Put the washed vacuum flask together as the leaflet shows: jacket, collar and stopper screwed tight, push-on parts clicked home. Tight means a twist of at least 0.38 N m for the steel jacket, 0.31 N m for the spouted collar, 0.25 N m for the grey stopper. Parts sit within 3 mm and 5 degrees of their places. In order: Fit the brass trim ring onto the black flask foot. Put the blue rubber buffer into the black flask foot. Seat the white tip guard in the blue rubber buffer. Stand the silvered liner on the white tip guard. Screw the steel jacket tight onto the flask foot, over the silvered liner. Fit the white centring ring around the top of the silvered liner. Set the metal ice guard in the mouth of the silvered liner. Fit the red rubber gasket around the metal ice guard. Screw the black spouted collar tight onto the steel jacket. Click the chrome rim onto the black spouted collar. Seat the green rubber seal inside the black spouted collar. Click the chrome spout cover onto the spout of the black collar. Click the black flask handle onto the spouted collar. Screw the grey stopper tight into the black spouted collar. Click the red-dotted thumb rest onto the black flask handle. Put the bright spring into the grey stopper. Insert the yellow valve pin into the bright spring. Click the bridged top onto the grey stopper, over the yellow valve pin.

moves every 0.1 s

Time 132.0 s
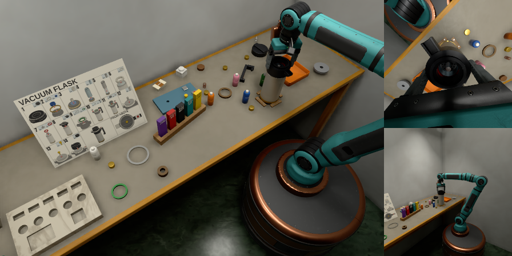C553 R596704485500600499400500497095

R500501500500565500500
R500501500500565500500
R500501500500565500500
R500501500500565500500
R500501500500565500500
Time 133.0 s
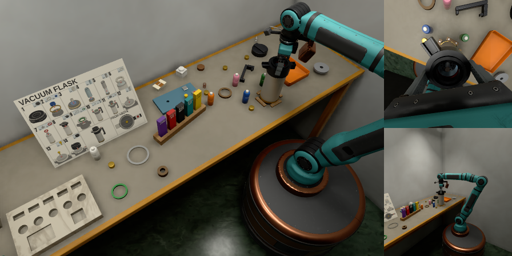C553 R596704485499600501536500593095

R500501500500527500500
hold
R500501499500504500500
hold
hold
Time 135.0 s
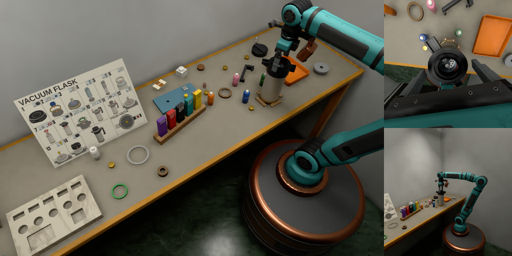C553 R596698485500600501558500582110

R500495499500484500500
R500499499500462500500
R500500499500443500500
R500500499500435500500
R500500499500434500500
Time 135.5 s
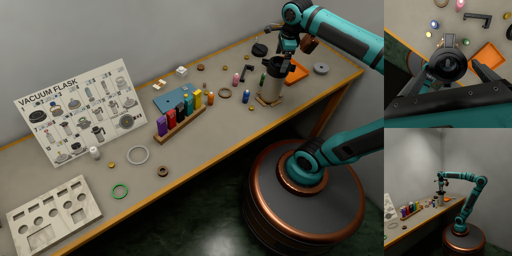C553 R596698485499600500493500600110

R501499499500434500500
R501499499500434501500
R501499499500434501500
R500499499500434501500
R501499500501434500500
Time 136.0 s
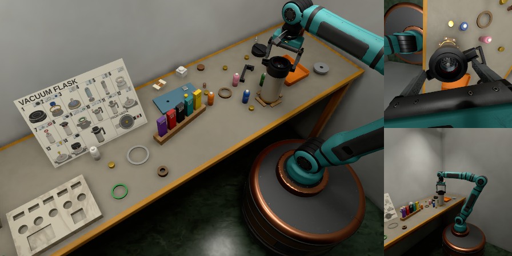C553 R596698485499600499411500546110

R501499500501433500500
R501500500501433500500
R500500499500434500500
R500499499500434500500
R501499499500434500500
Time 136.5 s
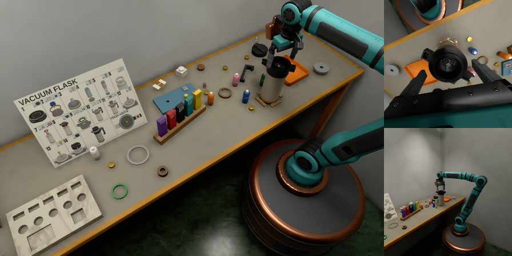C553 R596698485501600499415500447110

R501499500500434501500
R501499500499434501500
R500499500499434500500
R500499499500442500500
R500500499500453500500
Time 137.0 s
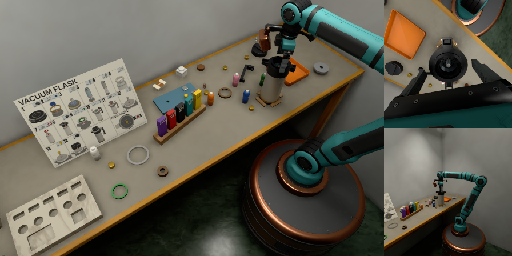C553 R596698485501600500496500400110

R501508499500470500500
R500519500
R500520500500496500500
R500512499500500500460
R501503499500500500460
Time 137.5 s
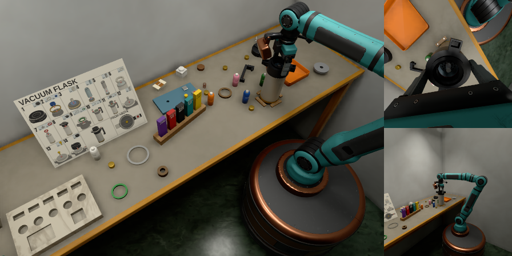C553 R596704485501600500515500401096

R501500499500500500460
R500499500500500500490
R500499499500501500490
R500500499500516500490
R500500499500537500500
R500500499500555500500
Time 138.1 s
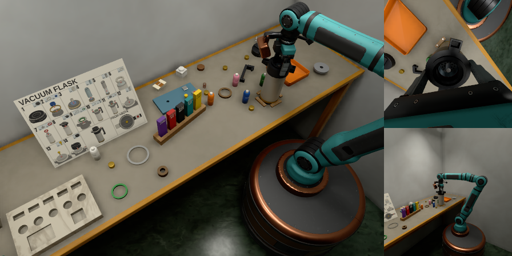C553 R596704485501600500497500400095

R500500499500562500500
R500500499500564500500
R500500499500564500500
R500500499500564500500
R500500499500564500500
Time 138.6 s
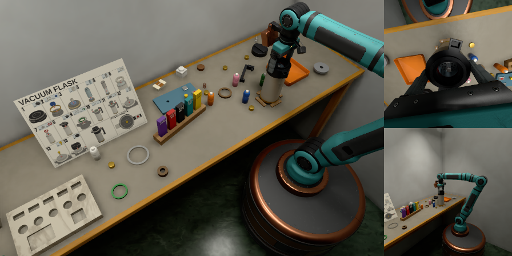C553 R596704485500600499416500446095

R500500499500564500500
R500500500500564500500
R500500500500564500500
R500500500500564500500
R500500499500564500500
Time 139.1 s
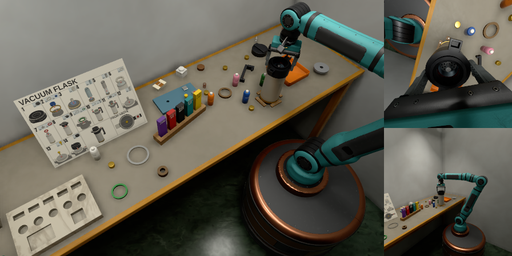C553 R596704485499600499405499532095

R500500500500564500500
R500500500500564499500
R500500500500564499500
R500500500500557500500
R501500500500548500500
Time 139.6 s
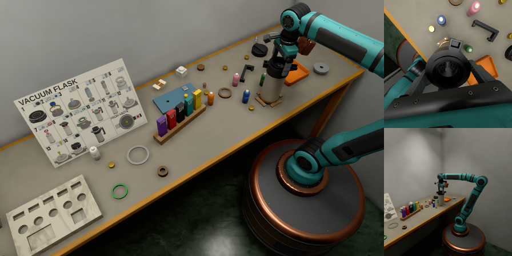C553 R596705485499600500483500599095

R501500500500536500500
R500500499500528500500
R500500499500520500500
R500500499500515500500
R500500500500510500500
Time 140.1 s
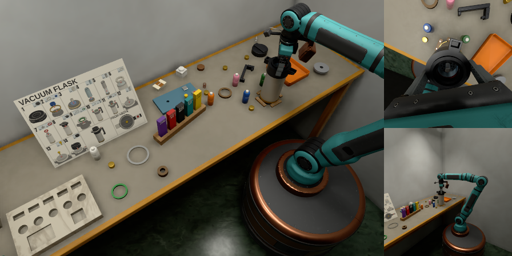C553 R596705485499600501525500597095

hold
hold
hold
R501500499500501500515
hold
